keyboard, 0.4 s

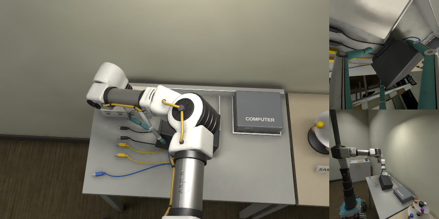R -38 1178 447, 50 84 -23, 86 -51 -1, 127, tips 0 -47 200, 73 35 199, -75 33 199. Base. Camera 1248, -1 92 40, 100 1 0

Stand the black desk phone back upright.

> d14 r42 s30 i3 q8 j5 x15
